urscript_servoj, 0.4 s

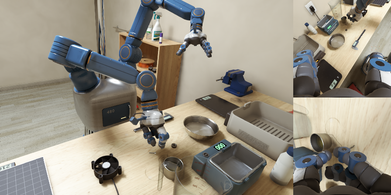R joints 15 60 48 83 88 -61 59, 647 -78 59, 48 -7 -88, -88 -6 -47, 0, tips 0 -34 116, 15 -8 109, -15 -19 88. L joints 17 -3 -6 105 31 57 -7, 444 288 303, 53 -52 -67, -78 -62 -14, 115, tips 0 72 116, 15 -71 117, -15 -71 117. Torso joints 151. Camera 1033 -416 495, -72 53 -46, 57 82 6
servoj([0.2597, 1.0532, 0.8332, 1.4508, 1.5351, -1.0657, 1.0369]) # right
rq_move(255) # right
set_thumb([0.000, -0.034, 0.116]) # right
set_index([0.015, -0.008, 0.109]) # right
set_middle([-0.015, -0.019, 0.088]) # right
servoj([0.2886, -0.0593, -0.1104, 1.8342, 0.5490, 0.9944, -0.1136]) # left
rq_move(0) # left
set_thumb([0.000, 0.072, 0.116]) # left
set_index([0.015, -0.071, 0.117]) # left
set_middle([-0.015, -0.071, 0.117]) # left
set_torso([0.151])

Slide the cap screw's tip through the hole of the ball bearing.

servoj([0.1672, 1.0781, 0.7829, 1.3823, 1.5340, -1.1795, 1.3335]) # right
set_middle([-0.015, -0.019, 0.089]) # right
